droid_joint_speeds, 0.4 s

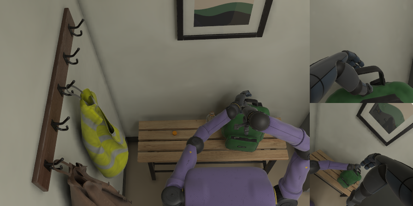R joints 170 14 -79 70 -66 116 -115, 373 -67 863, -4 0 -100, 100 0 -4, 83, tips 17 -11 104, 26 92 107, 7 92 107. L joints 98 -17 -94 34 -131 23 -96, 736 -200 411, 20 -65 -74, -96 3 -29, 52, tips 17 -6 106, 26 -74 107, 7 -74 107. Torso joints 177. Camera -302 217 2216, 50 7 -86, 1 -100 -7

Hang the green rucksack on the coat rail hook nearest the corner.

[0.00, 0.00, 0.00, 0.00, 0.00, 0.00, 0.01, 0.00, 0.000, 0.000, 0.000, 0.000, 0.000, 0.000, 0.000, 0.000, 0.000, 0.02, 0.12, 0.01, 0.26, -0.18, 0.10, 0.21, 0.52, 0.003, -0.006, 0.000, 0.000, 0.013, 0.000, 0.000, 0.013, 0.000, 0.000]
